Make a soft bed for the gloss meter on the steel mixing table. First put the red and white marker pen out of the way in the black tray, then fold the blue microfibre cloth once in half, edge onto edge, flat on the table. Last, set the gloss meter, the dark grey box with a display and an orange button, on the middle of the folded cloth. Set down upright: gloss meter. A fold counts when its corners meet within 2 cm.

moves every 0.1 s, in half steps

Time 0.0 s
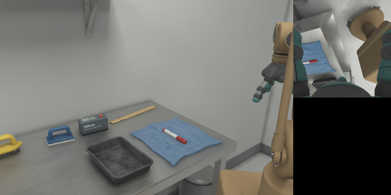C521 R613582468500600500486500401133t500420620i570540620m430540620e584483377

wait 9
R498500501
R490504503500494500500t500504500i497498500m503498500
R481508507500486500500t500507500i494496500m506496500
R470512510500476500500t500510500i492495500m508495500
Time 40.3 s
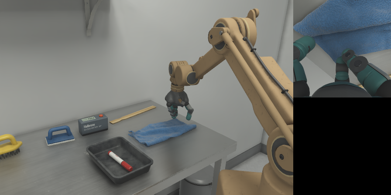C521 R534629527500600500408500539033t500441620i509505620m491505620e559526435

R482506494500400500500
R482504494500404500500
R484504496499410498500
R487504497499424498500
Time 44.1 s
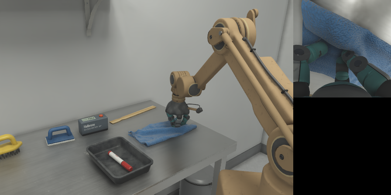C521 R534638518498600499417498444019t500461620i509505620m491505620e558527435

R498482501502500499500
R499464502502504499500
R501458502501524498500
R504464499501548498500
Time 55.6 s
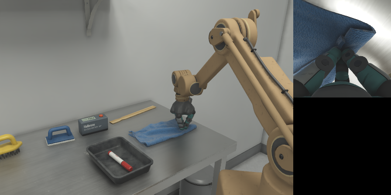C521 R541637514507599488552486416001t500487621i508505619m491505619e559527436

hold
Ri499499499m501499499
Rt500498501
Rt500498501
Rt500498501
Rt500498501
Rt500498501
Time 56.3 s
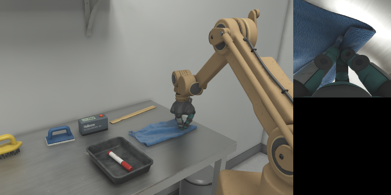C521 R541637514507599488552486416005t500483623i508505619m490506620e559527436

Rt500498501
Rt500498501
Rt500498501
Rt500498501
Rt500498501
R500498500t500498501
R498488501t500498501
R499476502t500498501
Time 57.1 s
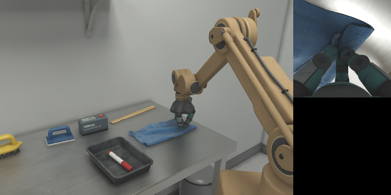C521 R541635514507599488552486416007t500479624i508505619m490506620e559526436

R502470508t500498501
R507474511t500498501
R506486509t500498501
Rt500498501
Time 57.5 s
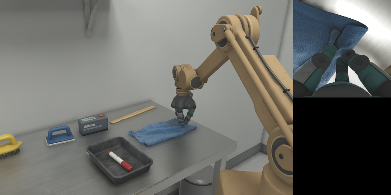C521 R542631516507599488552486416008t500477625i508505619m490506620e560524435

Rt500498501
Rt500498500
R505496505t500498500
R513492511t500498500
R515494510t500498500
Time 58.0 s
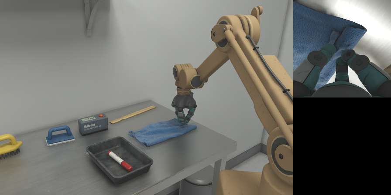C521 R543630517507599488552486416010t500475625i508505619m490506620e561525435

R507498504t500498500
Rt500498500
Rt500498500
Rt500504498i504502503m498501502
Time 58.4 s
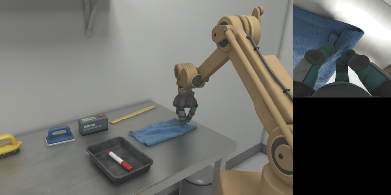C521 R544630518507599488552486416011t500473625i508505619m490506620e561525435

R499504504498502499500t500506495i508504503m494504502
R499508511497506497500t500501496i512507501m489506500
R498512515495508497500t500495498i513508500m488507499
R499510513495508497500t500494498i513508500m487508499
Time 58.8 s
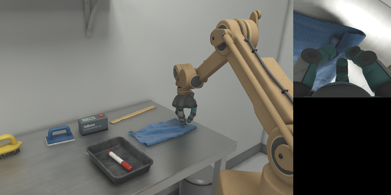C521 R544632520508599486549484414020t500475621i517510620m485509621e561528437

R500508508498506499500i508505500m491505499
hold
R500500500500502500500
hold
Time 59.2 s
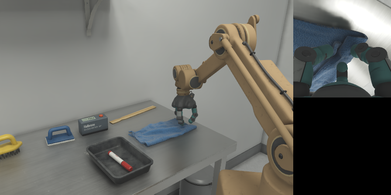C521 R544633521508598484546482413035t500472619i524514620m476514620e560531438

hold
R500508500
R500518500
R501520498
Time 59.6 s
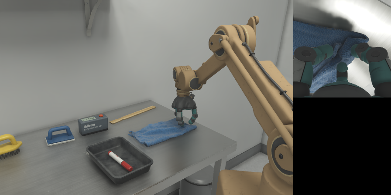C521 R543635521508598484546482413036t500471619i525514620m476514620e560532439

R503514495
R506506490
R506500490
R505498488
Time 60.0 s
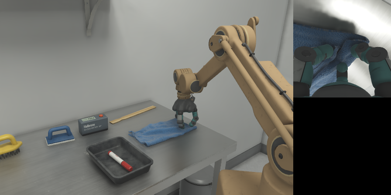C521 R544637519508598484546482413036t500471619i525514620m476514620e561532439

R505498488
R504498493
hold
hold
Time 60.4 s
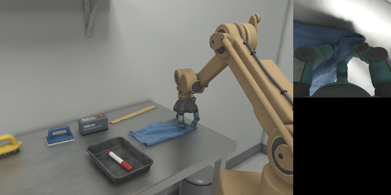C521 R545637518508598484546482413036t500471619i525514620m476514620e561530438

R500500500t500501501i498499500m502499500
R500500500t500504501i495497500m505497500
R499500502t500508500m508495502
R499502502t500506500i494497500m505497500
R499502502t500506499i493496502m506496501
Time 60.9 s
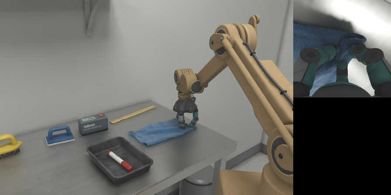C521 R545637518508598484546482413025t500477620i520512620m481511622e561531439

R499500502t500502499m506497500
R499500502t500508495i488493490m515491494
Rt500515490i480488478m525486483
Rt500517487i479488473m527484475
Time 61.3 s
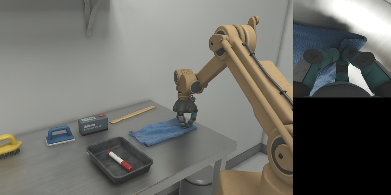C521 R545637519508598484546482413001t500486615i508505615m492505619e561531439

Rt500511491i488493483m520488479
Rt500507497i488493495m516491485
Rt500502500i492496500m510494492
R500498500t500501501m508495494
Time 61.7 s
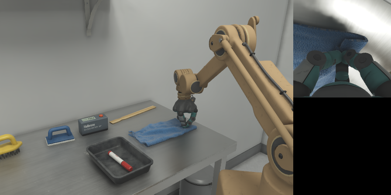C521 R545637519508598484546482413000t500489615i507504617m492505619e561531439

R500488500t500498501i500500501m504498497
R500478500t500490503i509505502m493504500
R497474503498500499500t500487503i516509503m485509501
R496476507496500499500t500486503i513507500m484509500
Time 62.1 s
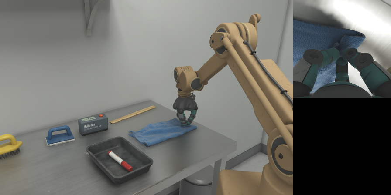C521 R545634519508598484546482413006t500483617i510506619m490506619e561530438

Ri512507500m486508501
hold
R499498498m496502500
hold
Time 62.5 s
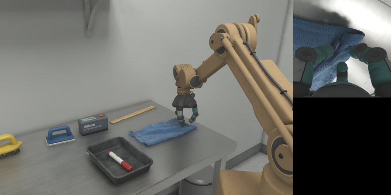C521 R544632520509598482546480413033t500472620i523513619m476514620e561530438

hold
hold
Rt500495500i493496500m507496500
hold
hold
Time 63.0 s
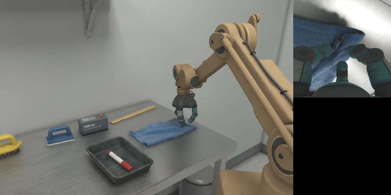C521 R544632520509598482546480413031t500468620i520511620m480511620e561530438

Ri493496499m507496499
Ri493496499m507496499
Ri493496498m507496498
Ri493496498m507496498
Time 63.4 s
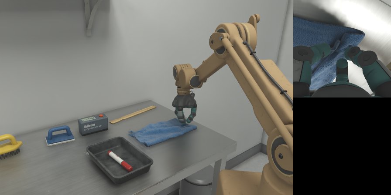C521 R544632520509598482546480413021t500467620i513507619m487508619e561530438

Ri493496498m507496498
Ri494496497m506496497
Ri494496497m506496497
Ri494496497m506496497
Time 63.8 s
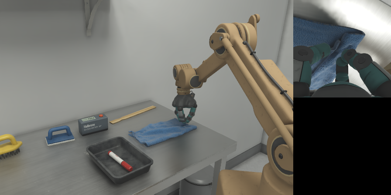C521 R544632520509598482546480413015t500467620i509505618m491505618e561530438

Ri494496497m506496497
Ri496498498m505497498
R502502499504498501500i499500500m502499499
R503506497509498504500i501500500m499500500
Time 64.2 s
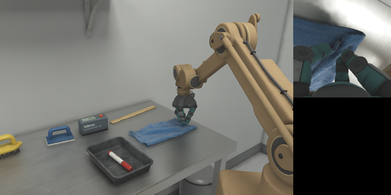C521 R544632520508598484547482413014t500467620i509505619m492505619e561530438

R505510495512496507500
R505514495515496508500
R503514497512496505500
R501516498509498504500
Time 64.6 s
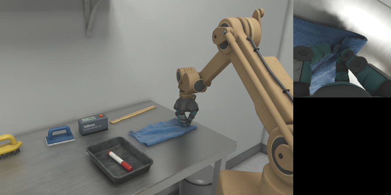C521 R545635519504600493550492414015t500467620i509505619m491505619e562526436

R499516498
R502514499
hold
R500502500
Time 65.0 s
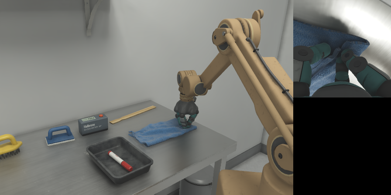C521 R545638519503600495550494414015t500467620i509505619m491505619e562527437

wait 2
Rt500508500
Rt500513500
Rt500513500
hold
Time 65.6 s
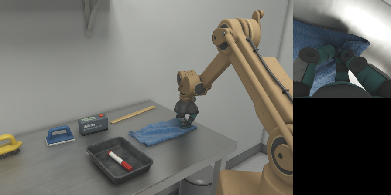C521 R545638519503600495550494414008t500477620i509505619m491505619e562527437

hold
hold
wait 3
Rt500504500i498499499m502499499
Rt500506500i497498498m503498498
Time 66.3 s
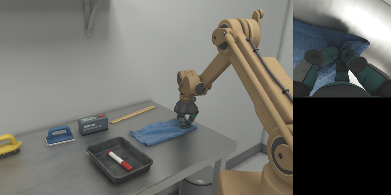C521 R545638519503600495550494414005t500481620i509505619m491505619e562527437

hold
Rt500506499i496498497m504498497
Rt500506498
Rt500504499
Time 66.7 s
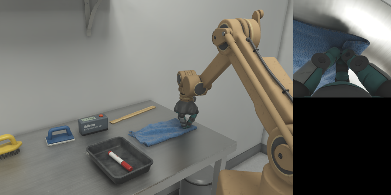C521 R545638519503600495550494414001t500486621i508505619m492505619e562527437

Rt500502499i503502502m497502502
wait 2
Rt500501499i504502502m496502502
Rt500504498i499500500m501500500
Rt500505497i497498498m503498498
hold
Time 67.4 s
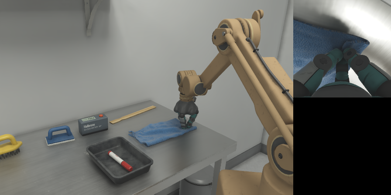C521 R545638519503600495550494414003t500490619i511506621m489506621e562527437

hold
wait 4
R500494500
R500490500
R499488502
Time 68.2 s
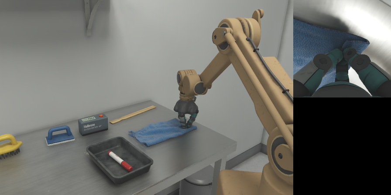C521 R545637519503600495550494414003t500490619i511506621m489507621e562527436

R497488503
R495488505
R495488505
R494490508
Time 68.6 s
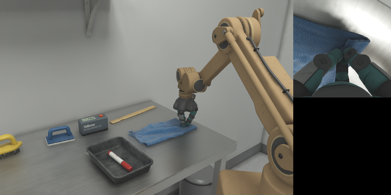C521 R544634520503600495550494414003t500490619i511506621m489507621e562526436

R494490508
hold
hold
hold
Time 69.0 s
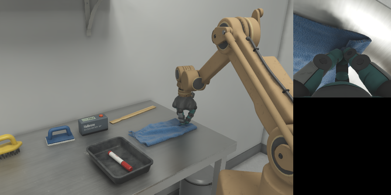C521 R543633521503600495550494414003t500490619i511506621m489507621e561526436

R496500509
R493500519
R491500521
R491498521
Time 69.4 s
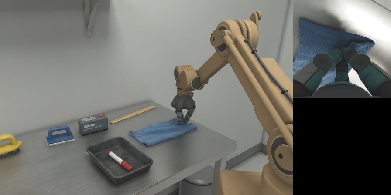C521 R542633524504600495550494414003t500490619i511506621m489507621e561529437

R491498521
R491500521
R491500521
R491498521
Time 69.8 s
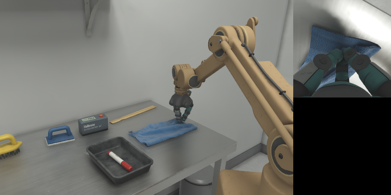C521 R540633529504600494550493414003t500490619i511506621m489507621e560533439

R493498520
R493500519
hold
R499500502
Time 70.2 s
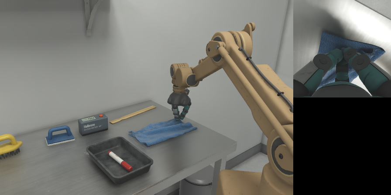C521 R538633533504600494550493414003t500490619i511506621m489507621e559536441

hold
hold
R496500509
R493500519
R492502523
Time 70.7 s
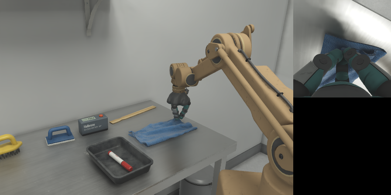C521 R538633535503600495550494414003t500490619i511506621m489507621e559538442

R492502523
R492502523
R492502523
R494502522
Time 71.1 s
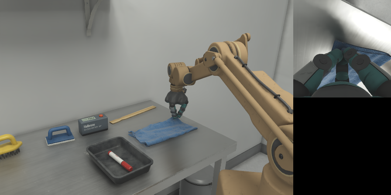C521 R536634540504600494550493414003t500490619i511506621m489507621e558545444

R493502520
R497502513
R499500504
hold
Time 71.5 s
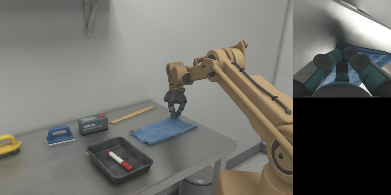C521 R535634543504600495550494414003t500490619i511506621m489507621e558550445

hold
hold
R501504502
R502508506
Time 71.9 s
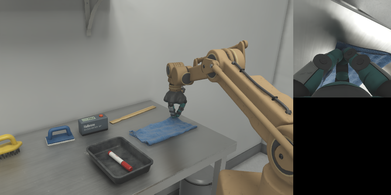C521 R535635543503600495550494414003t500490619i511506621m489507621e558550445

R500510508
R500508506
R501504504
hold
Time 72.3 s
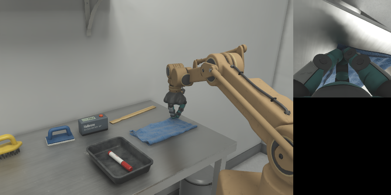C521 R535636544503600495550494414003t500490619i511506621m489507621e558553446

R500500500
hold
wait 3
Rt500496501i502501501m498501501
Rt500484502i512507501m488507501
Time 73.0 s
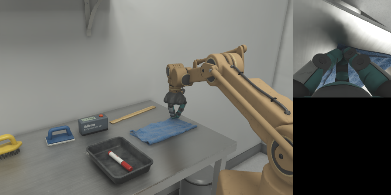C521 R535637544503600495550494414004t500489619i511507621m488507621e558553446

Rt500478501i518511499m482510499
Rt500479500i517510500m483510500
Ri513508499m487508499
hold
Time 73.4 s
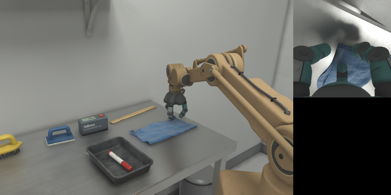C521 R535637544503600495550494414044t500466620i528516620m472516620e558553446

hold
hold
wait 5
R500498500
R500488500
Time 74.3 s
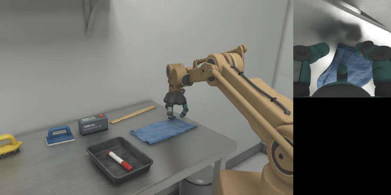C521 R535636544503600495550494414050t500465620i530518620m469518620e558553446

R499478498
R501464496502498501500
R502452491
R505444486505496503500
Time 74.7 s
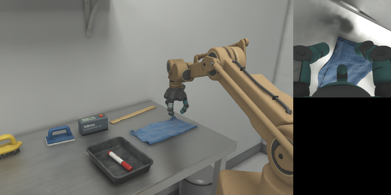C521 R535630543503600496551495414050t500465620i530518620m469518620e558547445

R504444484505496505500
R505452486505496505500
R503466489
R500482494502498501500
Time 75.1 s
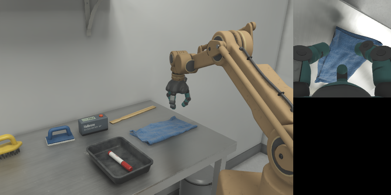C521 R536620541500600499553499415050t500465620i530518620m469518620e560535440

R499494498
hold
hold
R487496497500488500500t500497500i503501500m498501500
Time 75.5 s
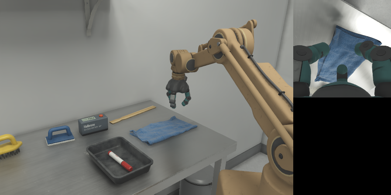C521 R536619540500600500553500415050t500465620i530518620m469518620e560534440

R473492493500472500500t500494500i506503500m495503500
R453490486500456500500t500491500i508505500m492505500
R441486483500442500500t500489500i510506500m490506500
R430482479500432500500t500489500i510506500m489506500
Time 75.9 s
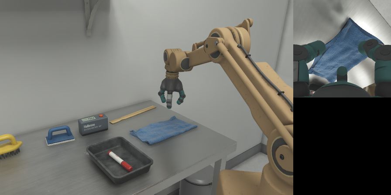C521 R527617538500600500576500435066t500456620i537522620m463521620e556533438

R428482478500428500500t500488500i511506500m489506500
R426484478500426500500t500488500i511506500m489506500
R426486478500426500500t500490499i510506499m490506499
R426486478500426500500
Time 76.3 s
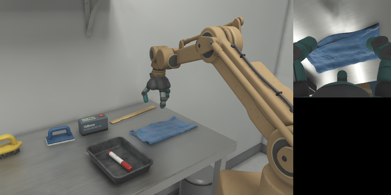C521 R511614533500600500599500484093t500442620i549528620m451528620e549532436

R426488478501426502500t500497500
R426490478502426501500
R426492478502428499500
R425494477502426499500
